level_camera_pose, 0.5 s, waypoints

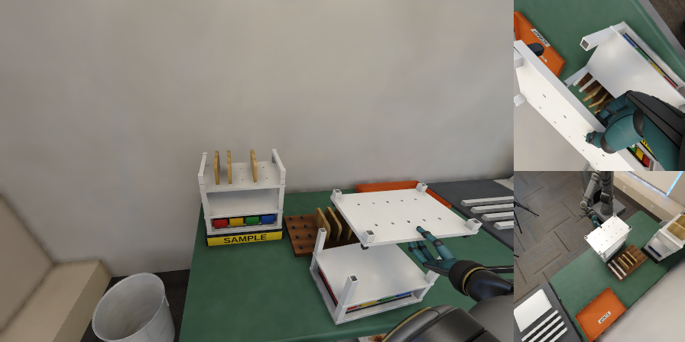R 396 395 361, -12 -26 96, -3 97 26, 7, tips 12 29 104, 17 49 105, 3 49 104. Base. Camera 1438, 0 52 86, 100 0 0
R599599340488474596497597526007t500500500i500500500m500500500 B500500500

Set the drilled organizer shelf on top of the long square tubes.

R600599340488474596497596526000t501525488i499488495m501492496 B497521500
